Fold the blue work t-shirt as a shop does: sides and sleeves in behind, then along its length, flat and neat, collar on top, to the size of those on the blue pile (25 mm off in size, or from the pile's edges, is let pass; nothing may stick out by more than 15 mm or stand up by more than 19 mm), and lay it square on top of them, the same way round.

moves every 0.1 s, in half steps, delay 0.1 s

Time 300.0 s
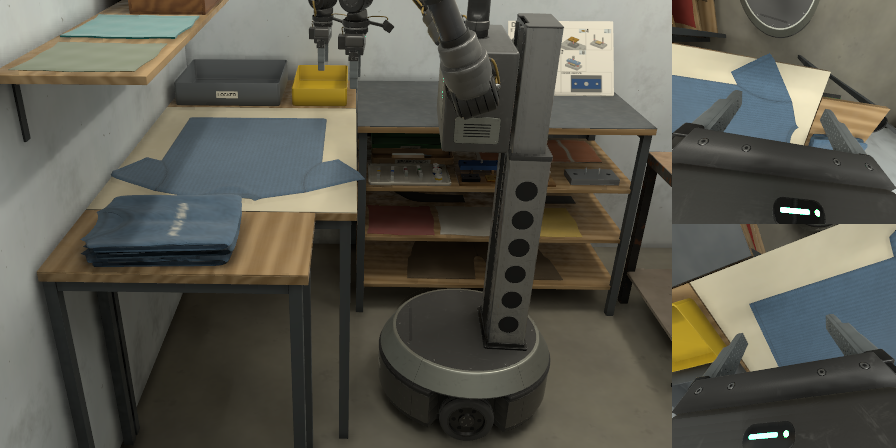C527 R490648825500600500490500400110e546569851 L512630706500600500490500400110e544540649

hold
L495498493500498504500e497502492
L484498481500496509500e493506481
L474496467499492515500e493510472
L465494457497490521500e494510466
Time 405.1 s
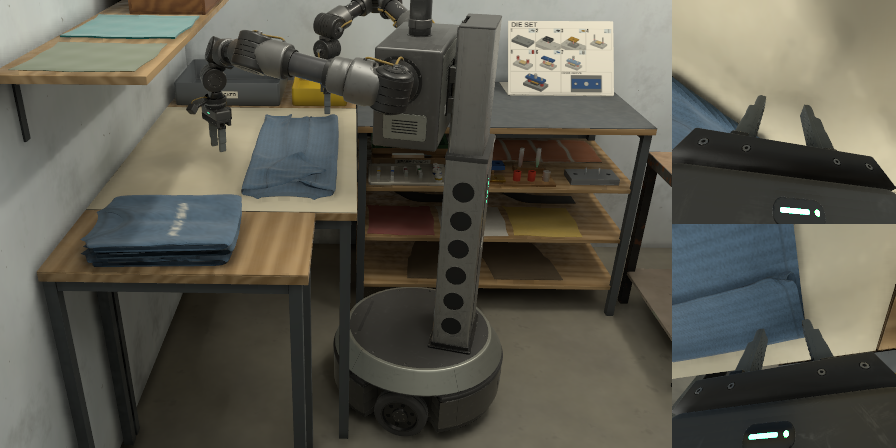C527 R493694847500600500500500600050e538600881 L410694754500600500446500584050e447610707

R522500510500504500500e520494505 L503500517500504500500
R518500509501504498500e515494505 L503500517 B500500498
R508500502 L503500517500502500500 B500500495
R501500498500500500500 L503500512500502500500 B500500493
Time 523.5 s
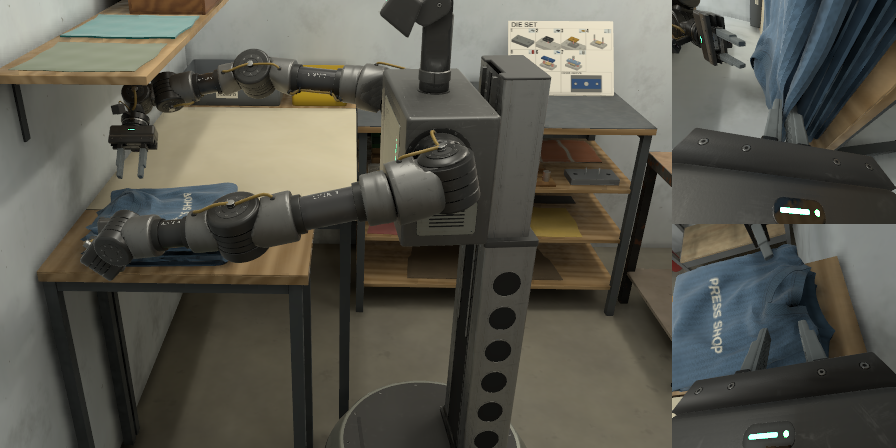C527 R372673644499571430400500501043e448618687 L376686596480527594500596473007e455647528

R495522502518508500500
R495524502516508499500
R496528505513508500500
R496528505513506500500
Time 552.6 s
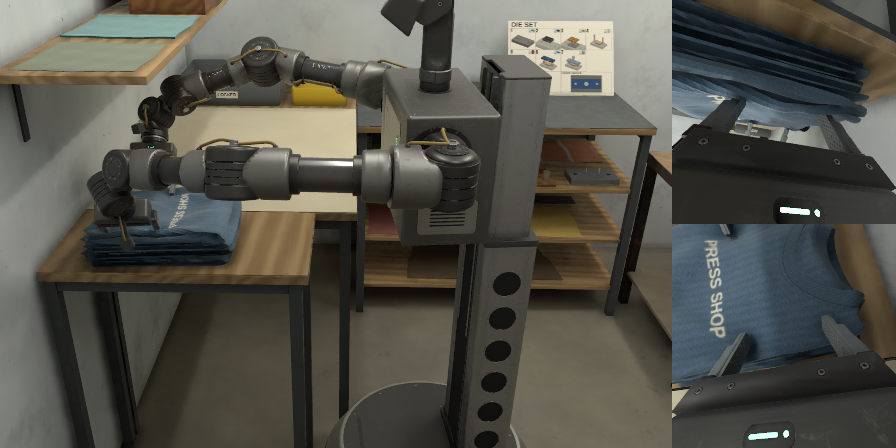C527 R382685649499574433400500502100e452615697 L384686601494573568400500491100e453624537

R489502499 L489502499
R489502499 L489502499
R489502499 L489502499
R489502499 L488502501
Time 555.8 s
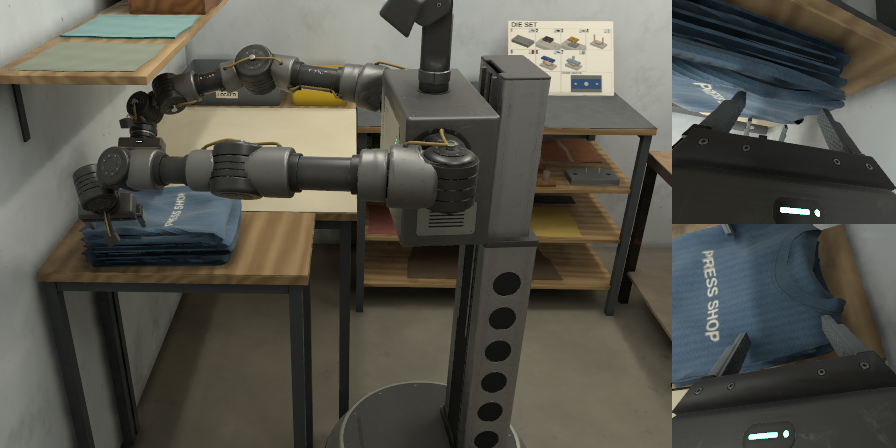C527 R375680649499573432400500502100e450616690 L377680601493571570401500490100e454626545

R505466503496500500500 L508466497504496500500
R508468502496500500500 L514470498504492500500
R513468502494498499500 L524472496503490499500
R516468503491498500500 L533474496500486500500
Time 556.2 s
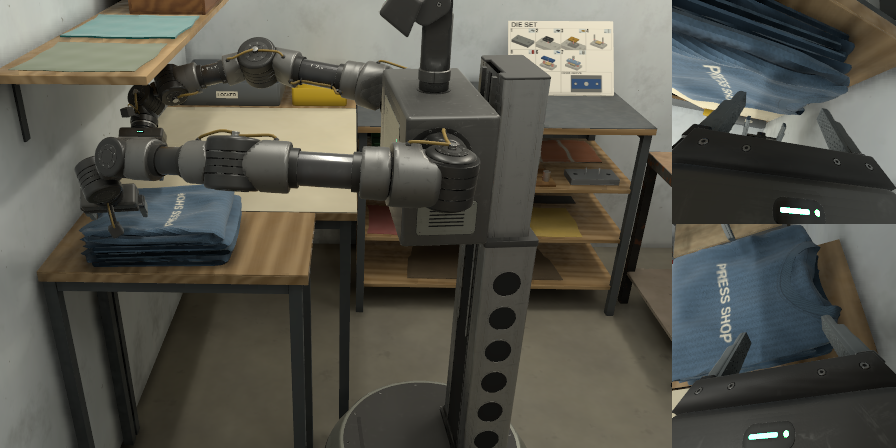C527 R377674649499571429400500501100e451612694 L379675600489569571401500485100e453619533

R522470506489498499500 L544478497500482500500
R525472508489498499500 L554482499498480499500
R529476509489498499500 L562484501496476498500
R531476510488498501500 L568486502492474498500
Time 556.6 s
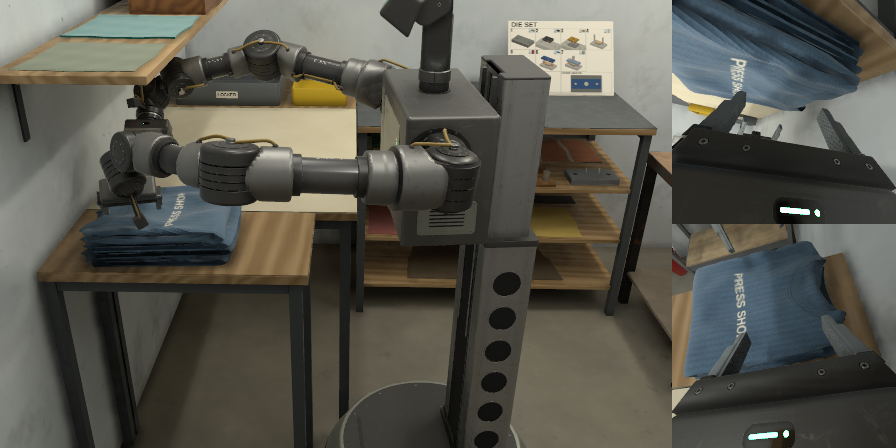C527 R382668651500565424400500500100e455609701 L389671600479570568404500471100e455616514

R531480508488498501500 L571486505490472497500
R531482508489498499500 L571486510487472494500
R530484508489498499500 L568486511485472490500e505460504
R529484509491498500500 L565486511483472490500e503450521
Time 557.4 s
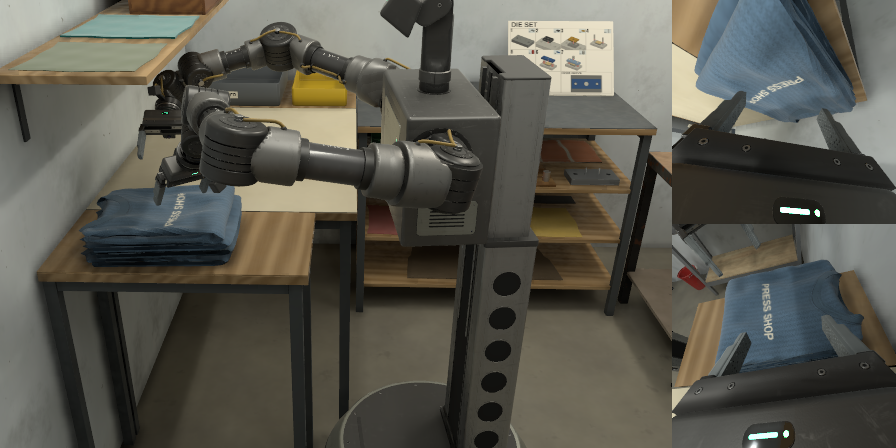C527 R393662654501555417400500498100e464608716 L414665603465584542423500437100e457603516

R517494506494498499500 L536492508487482489500
R515494505494498499500 L532494507490484489500
R513494504496498500500 L528494507492486489500
R512496503496498500500 L524494505493486492500
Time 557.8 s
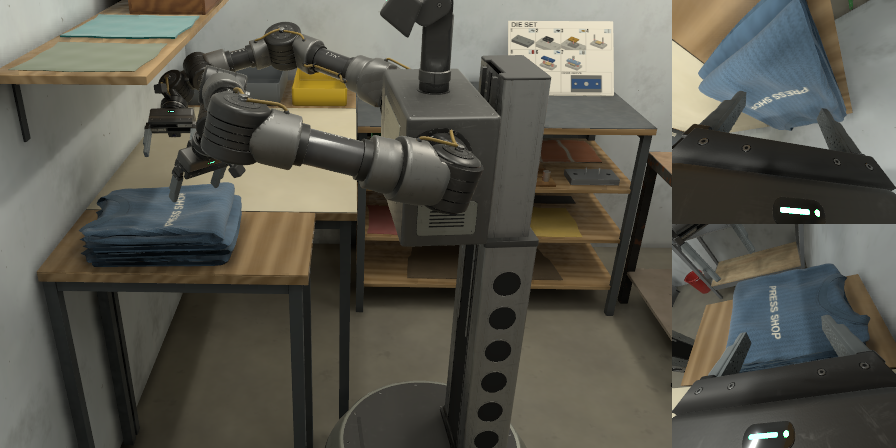C527 R396661655503552415400500497100e466609719 L421663605467589532431500428100e457598524

R510496503 L522494504493488492500e506474529
R510498503496500500500 L518496504494490495500e508472524
L510498503e506480514
hold
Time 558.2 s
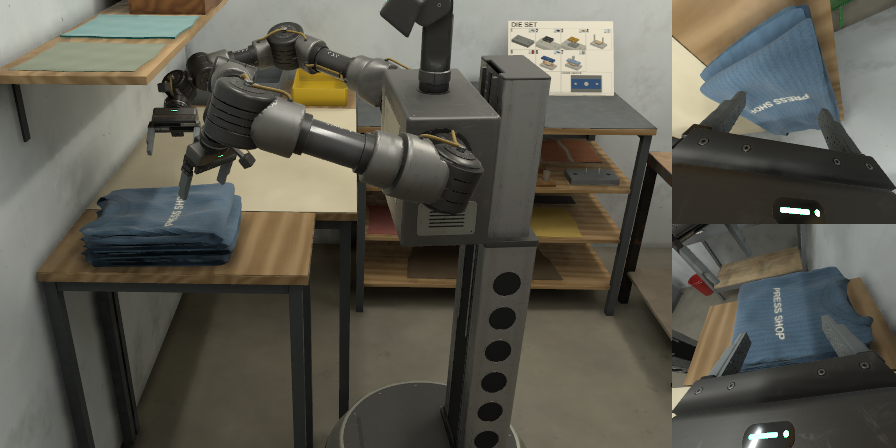C527 R398660656503550413400499497100e468610721 L425663606468591526436499423100e458593528

hold
hold
R509498504 L507498495
R519496511503502499500 L516494490501502498500
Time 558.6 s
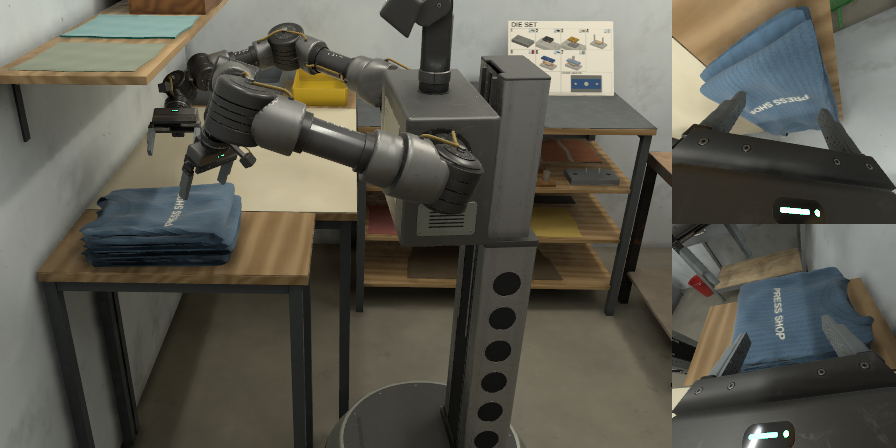C527 R398660656503550413400500496100e468609722 L425663605468591526436500423100e459593528

R529494518e525494527 L523492484
R533492520502504501500 L526492479500504500500
R537492524 L529492476
R541492526500504500500 L532490475500504500500
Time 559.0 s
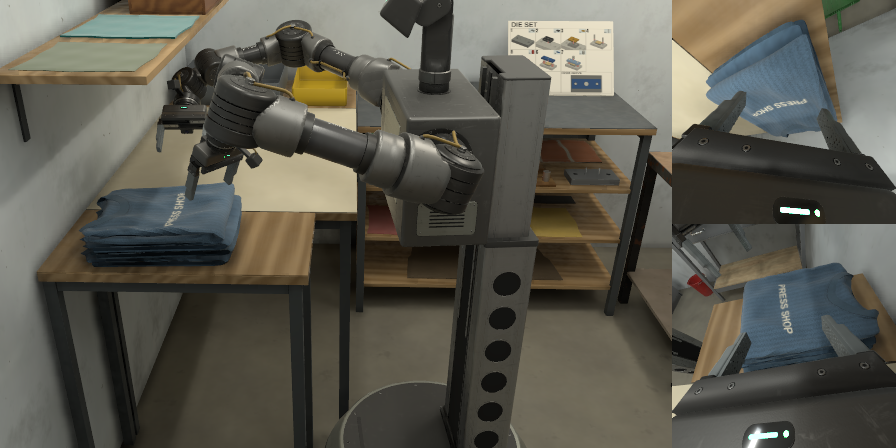C527 R404659660501551414400499499100e474608728 L430661601469591527434500425100e459592523

R544490528501504498500 L534488474500506500500
R546490529503504499500 L536488471e514476467
R548490530502504501500 L538490472500504500500e519466469
R548492530502504501500 L538490472500504500500e519468469
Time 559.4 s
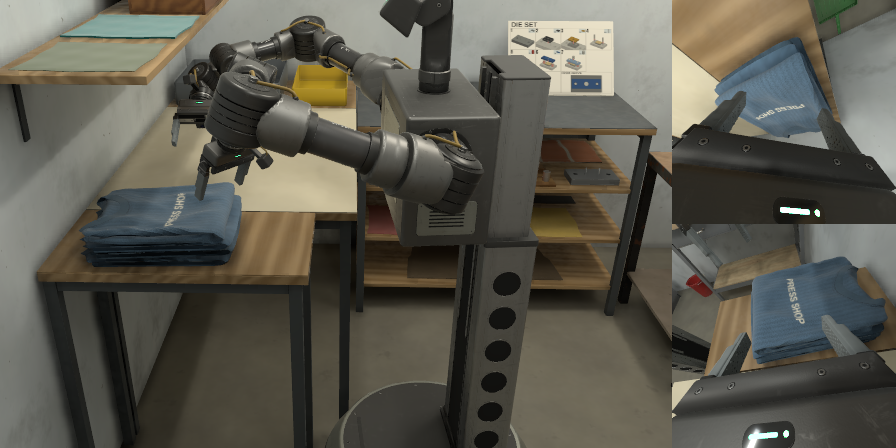C527 R413657665498551414400499502100e484606736 L437659596469591528432500427100e462587517

R546494529503504499500 L537490473498506499500
R541490526503504499500e543506530 L534490474499506497500
R539492525e542514529 L532492475
R536492522500502500500 L526492477500504500500
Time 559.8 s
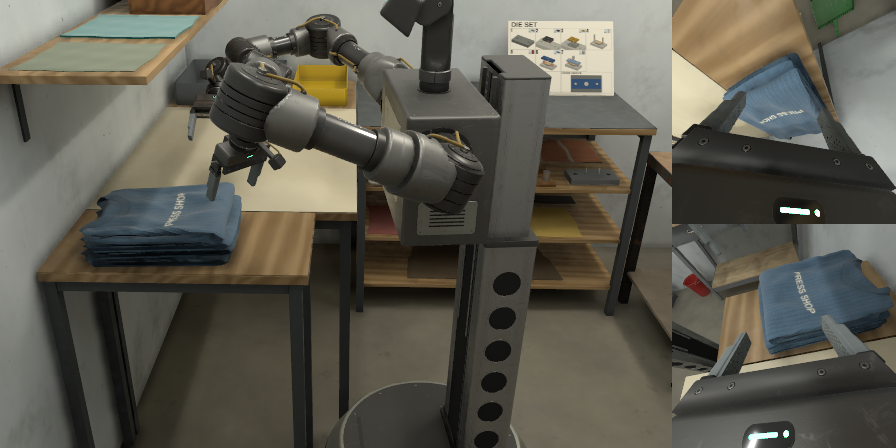C527 R422656671495553415400500505100e493608743 L444657591471591529430500429100e465584511

R529494518500502500500 L524492483
R524496516 L518494486500502500500
R514498509 L511498492
L504500495
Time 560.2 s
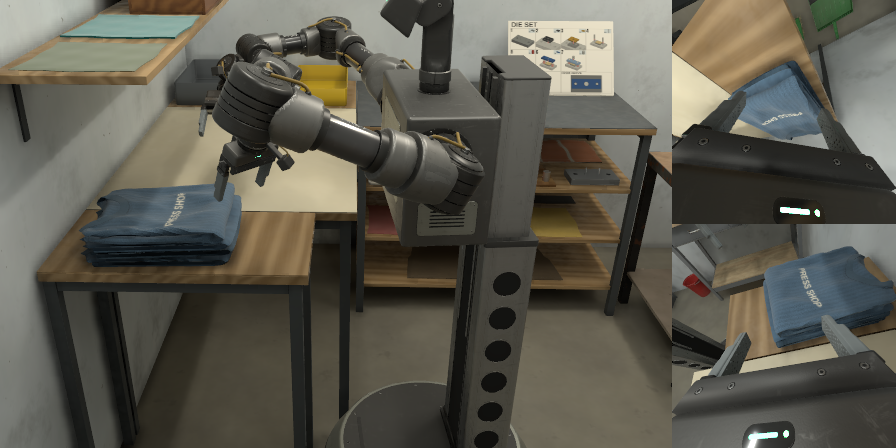C527 R427655674494553415400499506100e499609746 L448656588471591529428500430100e466583507

hold
hold
hold
hold
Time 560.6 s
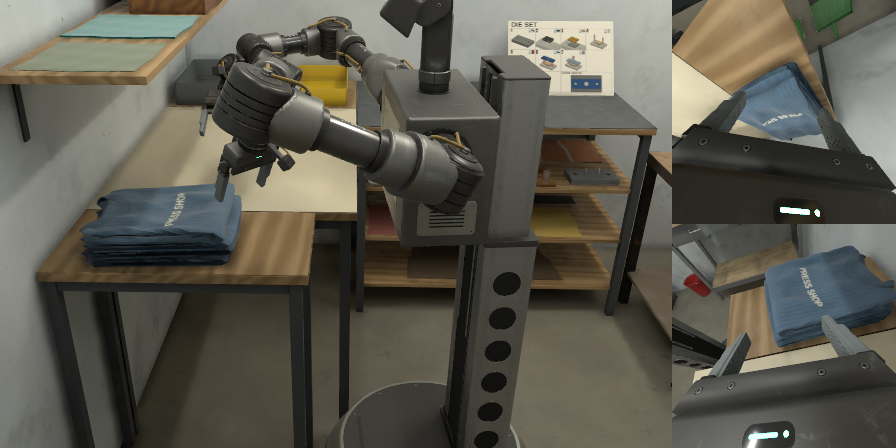C527 R427655674495553415400500506100e499609746 L448656588471591529428500430100e466583507

hold
hold
hold
hold
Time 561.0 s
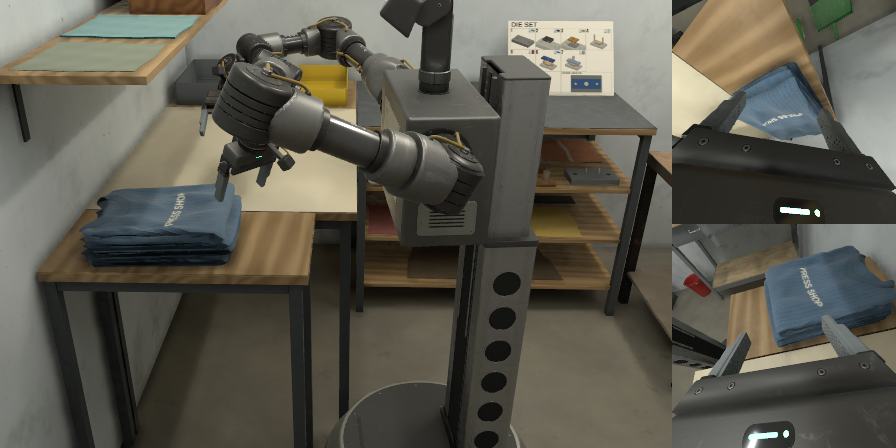C527 R427655674495553415400500506100e499609746 L448656588471591529428500430100e466583507

hold
hold
hold
hold
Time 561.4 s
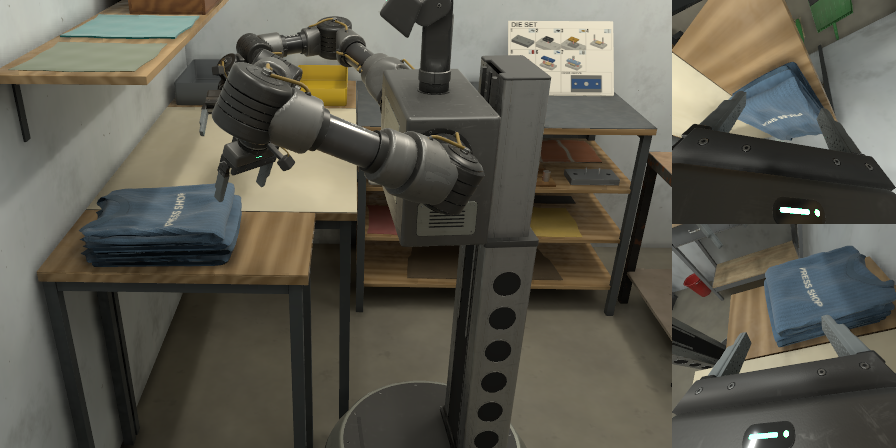C527 R427655674495553415400500506100e499609746 L448656588471591529428500430100e466583507

done
